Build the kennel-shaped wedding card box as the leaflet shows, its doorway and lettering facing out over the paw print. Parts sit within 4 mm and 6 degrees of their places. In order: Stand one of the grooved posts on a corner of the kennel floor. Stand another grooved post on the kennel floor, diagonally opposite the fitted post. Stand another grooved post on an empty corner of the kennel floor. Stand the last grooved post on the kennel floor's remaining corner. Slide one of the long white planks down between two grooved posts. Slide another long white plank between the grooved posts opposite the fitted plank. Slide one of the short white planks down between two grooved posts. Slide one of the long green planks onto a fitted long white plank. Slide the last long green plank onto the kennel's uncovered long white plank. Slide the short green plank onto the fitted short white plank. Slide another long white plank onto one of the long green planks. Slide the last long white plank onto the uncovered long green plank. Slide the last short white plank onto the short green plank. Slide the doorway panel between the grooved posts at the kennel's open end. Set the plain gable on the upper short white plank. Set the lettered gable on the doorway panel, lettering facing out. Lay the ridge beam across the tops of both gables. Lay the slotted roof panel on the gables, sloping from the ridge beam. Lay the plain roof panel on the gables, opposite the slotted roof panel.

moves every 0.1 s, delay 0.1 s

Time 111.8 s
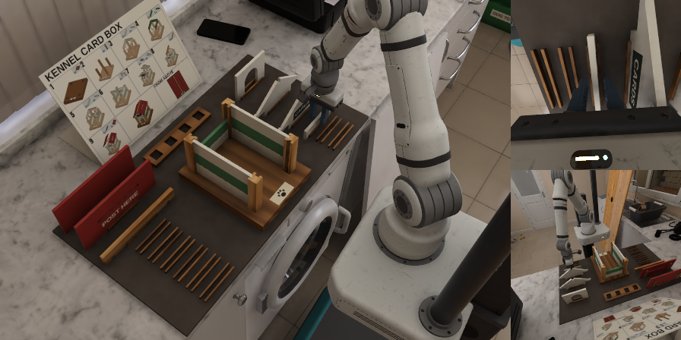C554 R548798509500600500420500560024e567659462

hold
hold
hold
R500499500500500500476
hold
hold
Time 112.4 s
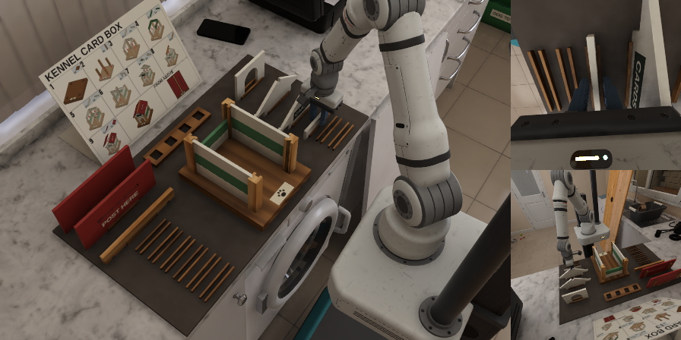C554 R547799509500600500420500560017e567660464

hold
hold
hold
R500493500
R499480499
R497466498
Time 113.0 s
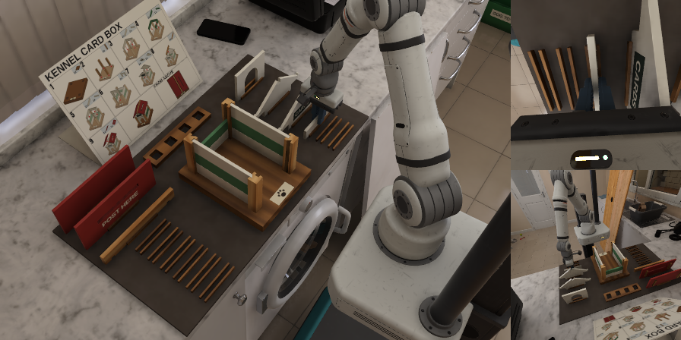C554 R547798509500600500420500560008e567660463

R493455497501500501500
R487451495501500502500
R482451492501500502500
R475454489502500503500
R469459487503500504500
